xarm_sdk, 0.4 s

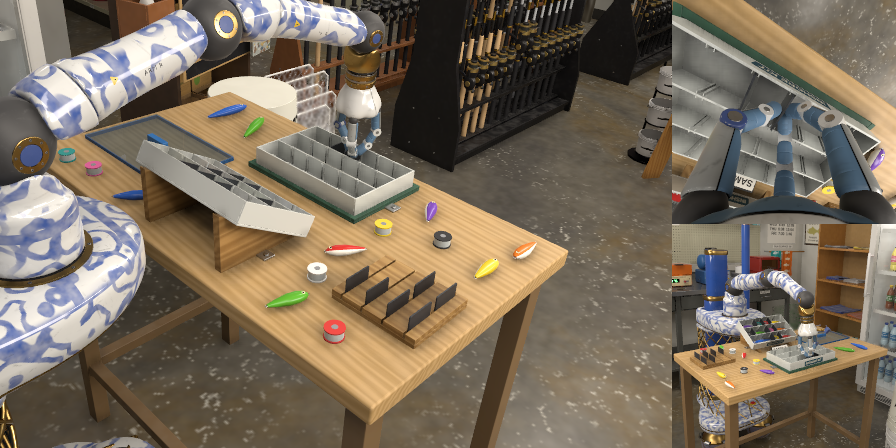R 728 -5 50, 9 7 -99, 0 -100 -7, 5, tips 0 -12 147, 8 6 146, -7 6 146. Base. Camera -226 -800 647, 64 56 -53, 68 -73 6
arm.set_servo_cartesian([728.5, -5.4, 49.7, -175.9, -4.9, -0.5])
arm.set_gripper_position(28)
arm.move_thumb(0.0, -12.1, 146.7)
arm.move_index(8.0, 5.7, 145.7)
arm.move_middle(-7.3, 5.5, 146.0)
base.move(0.0, 0.0, 0.0)

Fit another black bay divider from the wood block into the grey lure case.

arm.set_servo_cartesian([704.6, -28.0, 90.1, -176.0, -4.6, -0.5])
arm.set_gripper_position(142)
arm.move_thumb(0.0, -20.6, 146.2)
arm.move_index(16.6, 9.9, 146.1)
arm.move_middle(-17.5, 10.6, 146.0)
base.move(-0.1, 0.0, 0.0)
